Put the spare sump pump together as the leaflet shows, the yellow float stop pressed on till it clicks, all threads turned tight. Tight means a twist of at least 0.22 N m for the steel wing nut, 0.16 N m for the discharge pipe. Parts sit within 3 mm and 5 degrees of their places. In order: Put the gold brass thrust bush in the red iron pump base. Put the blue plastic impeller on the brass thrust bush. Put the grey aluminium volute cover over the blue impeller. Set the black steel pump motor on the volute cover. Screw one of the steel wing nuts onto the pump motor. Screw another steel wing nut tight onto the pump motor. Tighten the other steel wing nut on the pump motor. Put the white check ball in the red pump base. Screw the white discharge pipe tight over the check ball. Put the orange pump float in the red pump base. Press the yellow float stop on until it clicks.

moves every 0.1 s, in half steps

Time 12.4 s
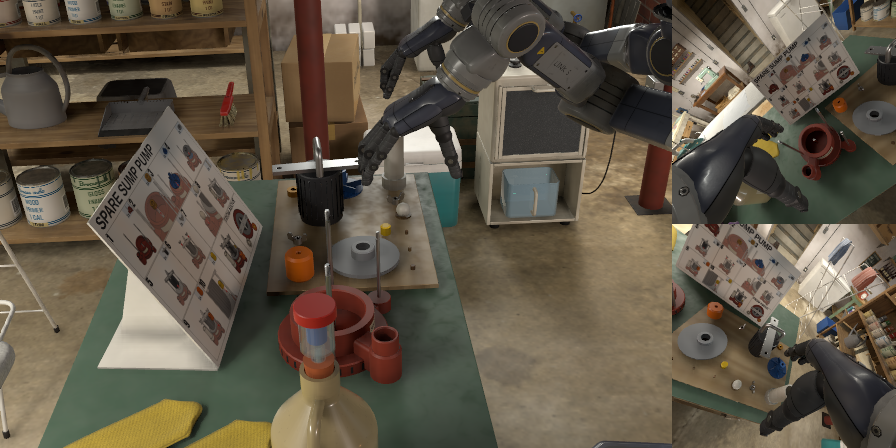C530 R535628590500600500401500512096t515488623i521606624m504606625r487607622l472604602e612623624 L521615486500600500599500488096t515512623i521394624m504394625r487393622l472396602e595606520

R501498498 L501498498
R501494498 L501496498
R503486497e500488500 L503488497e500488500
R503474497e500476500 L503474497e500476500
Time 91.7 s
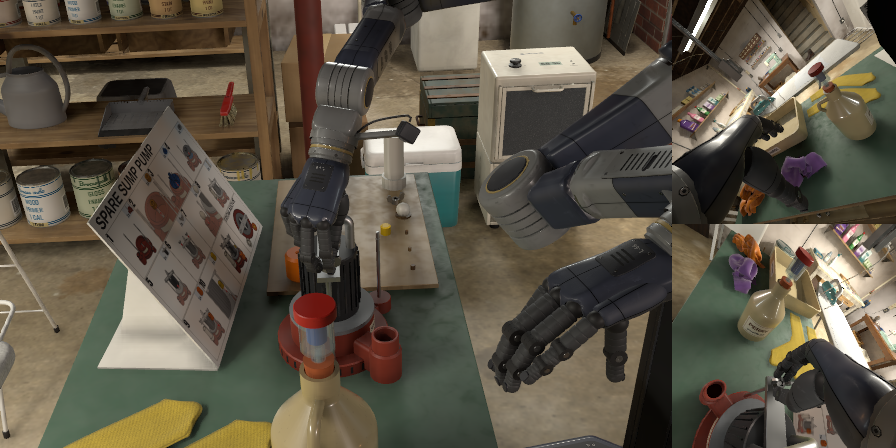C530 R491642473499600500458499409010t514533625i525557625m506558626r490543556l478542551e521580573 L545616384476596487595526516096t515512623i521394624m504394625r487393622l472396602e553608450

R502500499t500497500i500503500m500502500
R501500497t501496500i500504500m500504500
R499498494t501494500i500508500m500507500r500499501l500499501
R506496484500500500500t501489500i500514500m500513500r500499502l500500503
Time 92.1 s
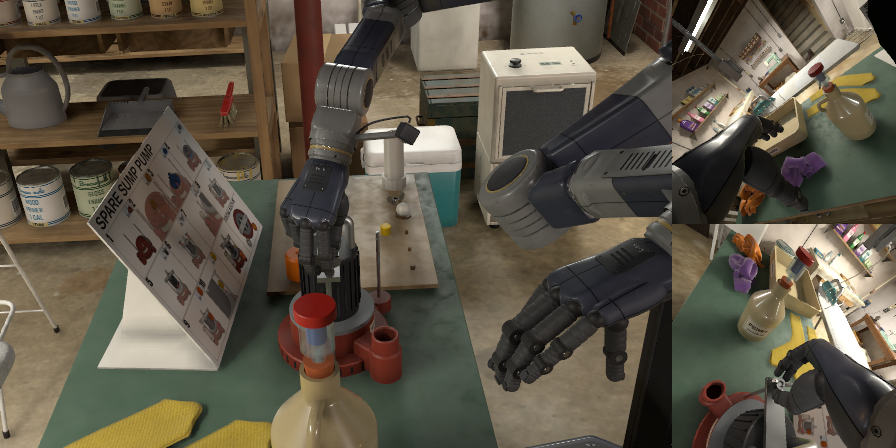C530 R491642472499600500458500409019t514528625i525561625m506563626r490543556l478542551e521580571 L545616385476596487595526516096t515512623i521394624m504394625r487393622l472396602e553608450

R515496477i499512500r500498506l501498505e493492477
R515496471502500499500t500493499r500499504l501499503
R508498470t500499500l501498504
R499498470r500498503
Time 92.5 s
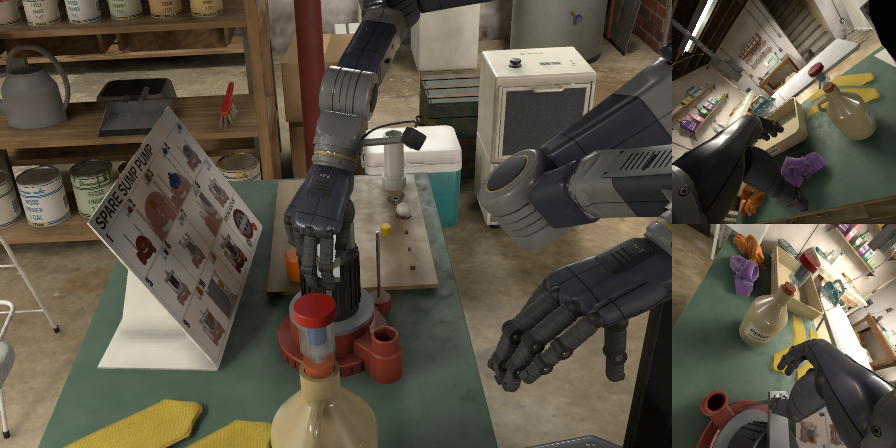C530 R492642467500600501458501409042t513516624i524573625m506573626r490541561l478540556e520579566 L545616385476596487595526516096t515512623i521394624m504394625r487393622l472396602e553608450

R490498474497498499500t502505500r500498503l501499503
R481500480t503507499r500499503l500500502
R473500486t502508499
R470498499t500508499r500501501
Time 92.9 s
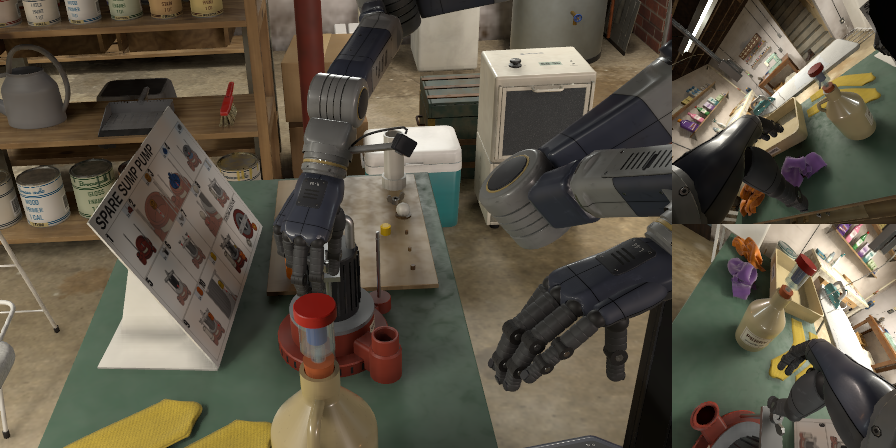C530 R489642462501600500459500409040t517518624i524573625m506573626r490539564l478539559e519580560 L545616385476596487595526516096t515512623i521394624m504394625r487393622l472396602e553608450

R471498509t499507499r500501501
R475500521t498505500r500501501
R482500531t497502500r500500501e499496516
R493500537t496500500
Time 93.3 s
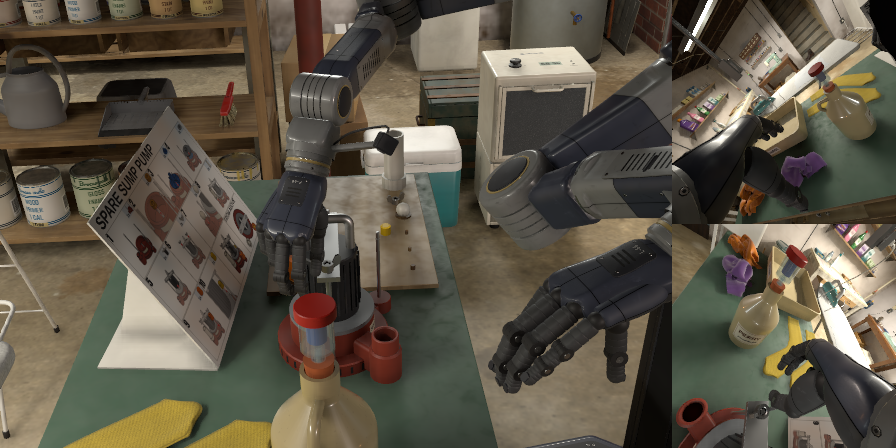C530 R483642465501600500459500409032t518526624i524573625m506573626r490540565l478539559e519580562 L545616384476596487595526516096t515512623i521394624m504394625r487393622l472396602e553608450

R502500537501498502500t495497500
R514500533t495496500
R525500528t496494501
R533500517t498493501
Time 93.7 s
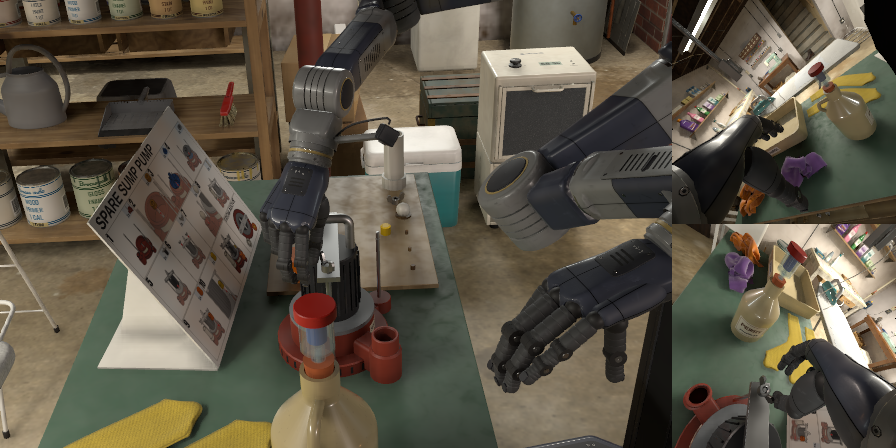C530 R485642471500600500459500409033t512525624i524573625m506573626r490540566l478539559e520580569 L545616384476596487595526516096t515512623i521394624m504394625r487393622l472396602e553609450

R536500505t501493501
R535500494t502494501
R530500483500498500500t503495500
R524498475t504496500
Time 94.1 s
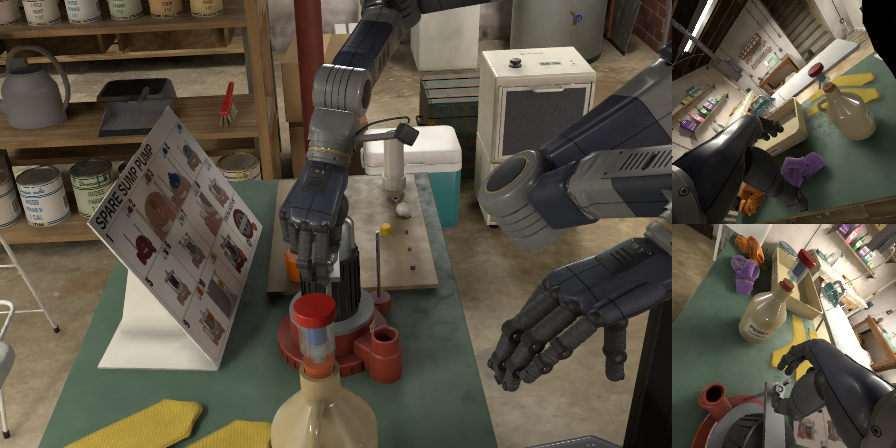C530 R491642470500600500460500408040t510519624i524573625m506573626r490540566l478539559e521580569 L545616385476596487595526516096t515512623i521394624m504394625r487393622l472396602e553609450

R515498471t506498500e494496470
R502498468t506501500e494496465
R492498470t506504500e495498467
R483498475t504506500
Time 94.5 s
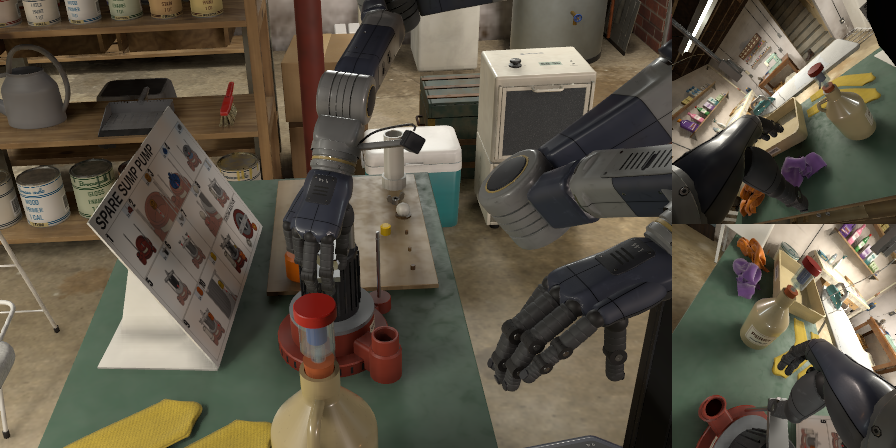C530 R492642464500600501460501408044t515514625i524573625m506573626r490540566l478539559e519579563 L545616385476596487595526516096t515512623i521394624m504394625r487393622l472396602e553609450

R474498484t503507500
R471498496500498500500t501508500
R472500507t499508499
R473500518t497507499
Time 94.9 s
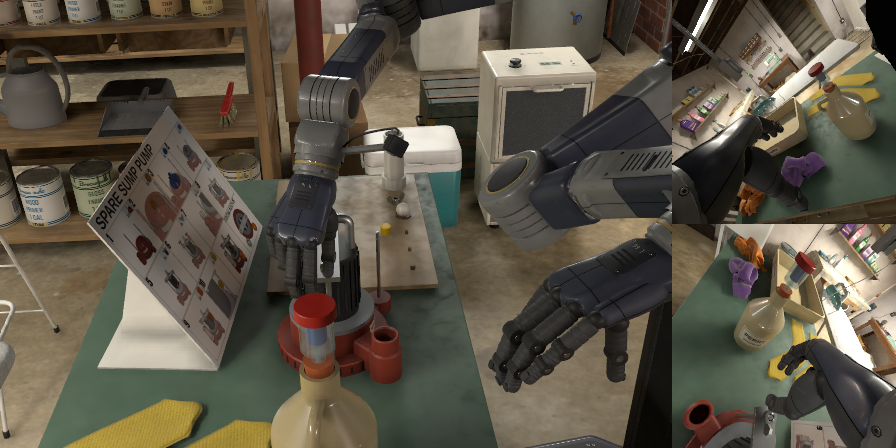C530 R486642462500600501461501408039t520519625i524573625m506573626r490540566l478539559e519580560 L545616384476596487595526516096t515512623i521394624m504394625r487393622l472396602e553609450

R477498527t495505499
R485498534t494503500
R498500537t493500500
R510500535t494497500e504498531
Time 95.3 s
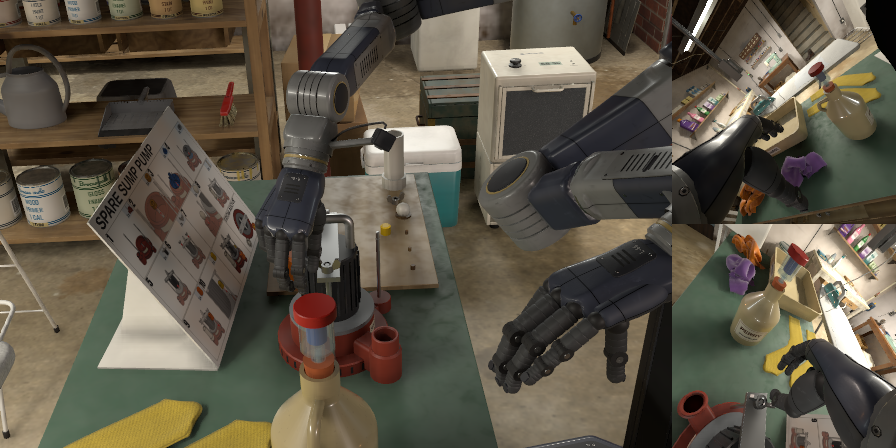C530 R483642467500600500461500408031t517527624i524573625m506573626r490540566l478539559e520581564 L545616384476596487595526516096t515512623i521394624m504394625r487393622l472396602e553609450

R519502531500498500500t495494501e503496530
R528500522t497493501
R535500512t500493501
R535498499t502493501
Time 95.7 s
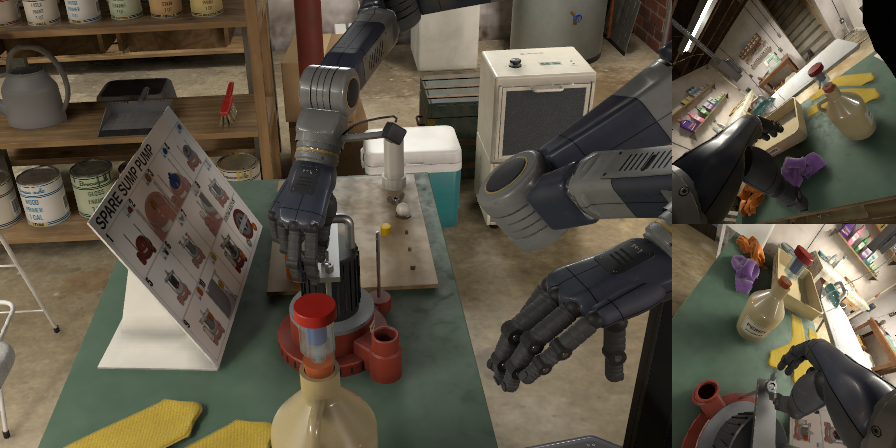C530 R488642472500600500462500408035t511523624i524573625m506573626r490540566l478539559e521580570 L545616385476596487595526516096t515512623i521394624m504394625r487393622l472396602e553609450

R532500489t503494500
R527498478t504496500
R519498471500498500500t505498500
R507498468t506500500
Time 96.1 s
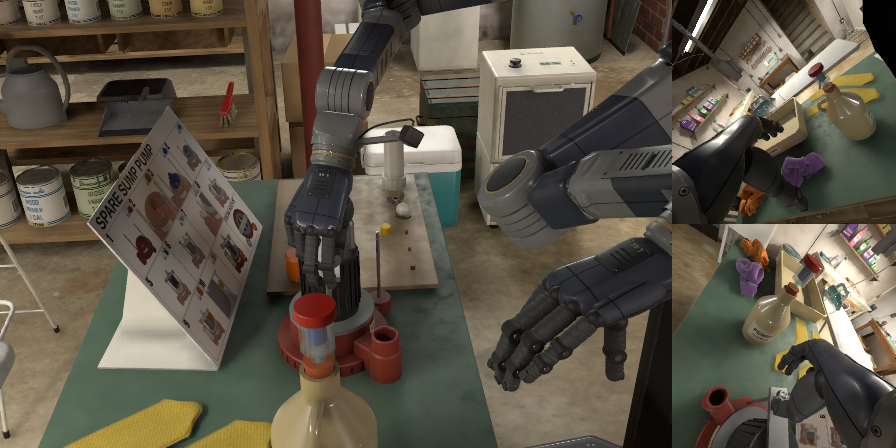C530 R493643468500600501463501407042t511516624i524573625m506573626r490540566l478539559e520580567 L545616385476596487595526516096t515512623i521394624m504394625r487393622l472396602e553609450

R496498469t506503500
R487498473t505505500
R479498479t504507500e498496472
R471498490t502508500e498498479
